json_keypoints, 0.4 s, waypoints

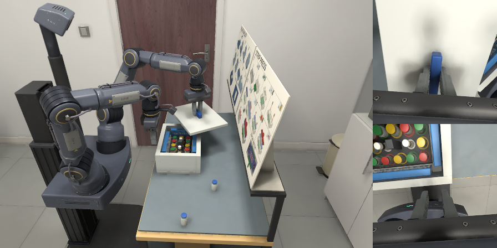R 356 -88 163, 1 1 -100, 0 -100 -1, 23. L 528 110 184, 0 0 -100, -89 -47 -1, 17. Base. Camera 559 -954 774, -7 85 -52, 100 7 -2
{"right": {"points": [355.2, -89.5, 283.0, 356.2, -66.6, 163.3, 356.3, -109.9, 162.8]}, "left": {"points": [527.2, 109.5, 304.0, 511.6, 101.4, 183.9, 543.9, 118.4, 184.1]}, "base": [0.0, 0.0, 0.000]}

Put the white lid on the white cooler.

{"right": {"points": [312.3, -144.8, 278.2, 312.9, -122.3, 158.4, 312.9, -165.6, 158.1]}, "left": {"points": [480.0, 39.2, 306.3, 470.8, 36.7, 186.3, 490.5, 40.5, 186.4]}, "base": [0.4, 0.2, 0.000]}
